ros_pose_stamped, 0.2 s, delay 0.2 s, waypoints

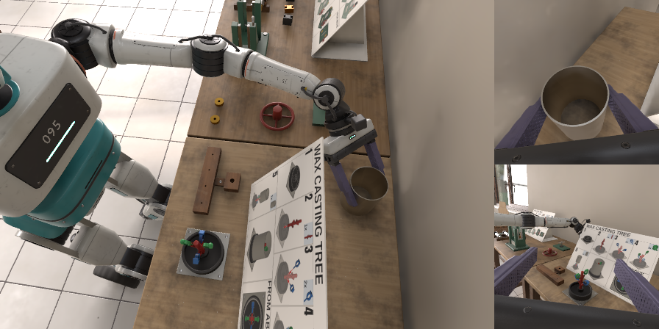R 246 -292 295, 59 80 -7, 80 -59 -7, 128. L 795 166 79, 58 -48 -66, -64 -77 0, 88. Base. Camera 629 -199 794, -17 43 -88, 95 30 -4
right_pose: {position: {x: 0.2464, y: -0.2920, z: 0.2948}, orientation: {x: -0.663, y: -0.308, z: -0.598, w: 0.329}}
right_gripper: {position: 0.1280}
left_pose: {position: {x: 0.7946, y: 0.1664, z: 0.0787}, orientation: {x: 0.855, y: -0.311, z: 0.390, w: 0.141}}
left_gripper: {position: 0.0880}
base: {forward: 0.0000, left: 0.0000, turn_left: 0.000}

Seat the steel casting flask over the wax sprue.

right_pose: {position: {x: 0.2465, y: -0.2919, z: 0.2948}, orientation: {x: -0.663, y: -0.308, z: -0.598, w: 0.329}}
left_pose: {position: {x: 0.7869, y: 0.1825, z: 0.0940}, orientation: {x: 0.856, y: -0.310, z: 0.390, w: 0.140}}
left_gripper: {position: 0.0781}
base: {forward: -0.0006, left: 0.0000, turn_left: 0.000}
